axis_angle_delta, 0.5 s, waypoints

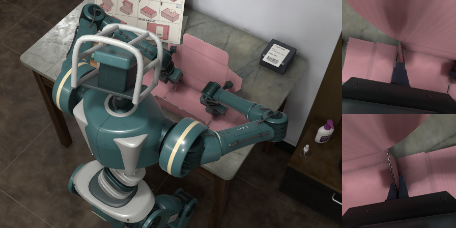R 447 -120 17, 30 -1 -95, -2 -100 0, 3. L 447 99 72, 34 0 -94, -2 -100 -1, 0. Base. Camera -570 -594 1569, 48 33 -82, 55 -83 -1

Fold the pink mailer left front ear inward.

right position: 0.0 -0.1 -0.8; rotation: -0.04 0.99 -0.11 0.9; gripper: 0.3
left position: -0.5 0.4 0.5; rotation: 0.04 1.00 -0.01 0.9
base: 0.0 0.0 0.0
